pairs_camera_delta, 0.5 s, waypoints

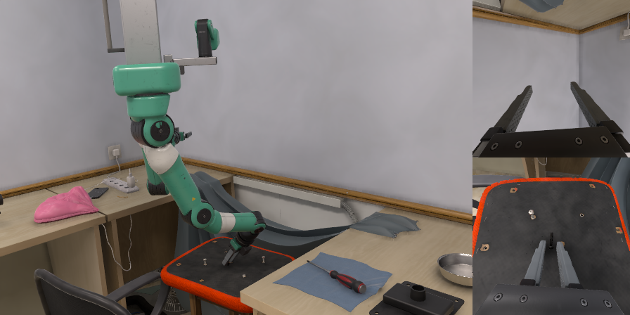R -30 390 1637, -39 69 61, 71 -19 68, 22. L -270 -115 2128, 11 -16 98, -99 3 11, 80. Base. Camera 1399, -5 -97 -22

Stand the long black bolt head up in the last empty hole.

R: position x=+1 y=+6 z=+2 rotation rx=+0.0 ry=+0.1 rz=-0.1 | L: position x=+0 y=+0 z=+0 | base forward=+0 left=+0 turn_left=+0.0
